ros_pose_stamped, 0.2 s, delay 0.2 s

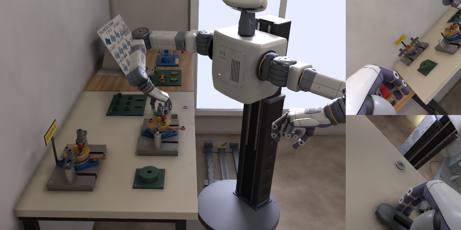R 332 -235 15, 0 0 -100, -91 42 0, 34, tips 15 20 125, 24 69 126, 7 69 126, -10 40 66, -21 39 59. L 415 528 280, 18 -26 -95, -53 79 -31, 38, tips 15 -20 124, 24 -73 125, 6 -73 125, -10 -40 66, -22 -39 59. Camera 1179 1046 842, -51 -71 -48, -81 59 -1
right_pose: {position: {x: 0.3318, y: -0.2347, z: 0.0150}, orientation: {x: -0.540, y: 0.842, z: 0.001, w: 0.002}}
right_gripper: {position: 0.0339}
right_thumb: {thumb_x: 0.0152, thumb_y: 0.0201, thumb_z: 0.1249}
right_index: {index_x: 0.0241, index_y: 0.0687, index_z: 0.1256}
right_middle: {middle_x: 0.0067, middle_y: 0.0693, middle_z: 0.1256}
right_ring: {ring_x: -0.0098, ring_y: 0.0403, ring_z: 0.0656}
right_little: {little_x: -0.0214, little_y: 0.0391, little_z: 0.0595}
left_pose: {position: {x: 0.4150, y: 0.5276, z: 0.2803}, orientation: {x: -0.291, y: 0.944, z: -0.151, w: 0.047}}
left_gripper: {position: 0.0380}
left_thumb: {thumb_x: 0.0151, thumb_y: -0.0203, thumb_z: 0.1244}
left_index: {index_x: 0.0238, index_y: -0.0730, index_z: 0.1250}
left_middle: {middle_x: 0.0060, middle_y: -0.0735, middle_z: 0.1250}
left_ring: {ring_x: -0.0098, ring_y: -0.0399, ring_z: 0.0661}
left_little: {little_x: -0.0217, little_y: -0.0387, little_z: 0.0594}

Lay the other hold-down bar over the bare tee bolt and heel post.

right_pose: {position: {x: 0.3316, y: -0.2346, z: 0.0142}, orientation: {x: -0.540, y: 0.842, z: 0.002, w: 0.002}}
right_gripper: {position: 0.0100}
right_thumb: {thumb_x: 0.0152, thumb_y: 0.0288, thumb_z: 0.1245}
right_index: {index_x: 0.0231, index_y: 0.0665, index_z: 0.1257}
right_middle: {middle_x: 0.0067, middle_y: 0.0599, middle_z: 0.1252}
right_ring: {ring_x: -0.0099, ring_y: 0.0404, ring_z: 0.0654}
right_little: {little_x: -0.0210, little_y: 0.0390, little_z: 0.0594}
left_pose: {position: {x: 0.4152, y: 0.5275, z: 0.2802}, orientation: {x: -0.290, y: 0.944, z: -0.151, w: 0.047}}
left_gripper: {position: 0.0379}
left_thumb: {thumb_x: 0.0154, thumb_y: -0.0195, thumb_z: 0.1247}
left_middle: {middle_x: 0.0060, middle_y: -0.0734, middle_z: 0.1250}
left_ring: {ring_x: -0.0098, ring_y: -0.0404, ring_z: 0.0655}
left_little: {little_x: -0.0215, little_y: -0.0387, little_z: 0.0594}
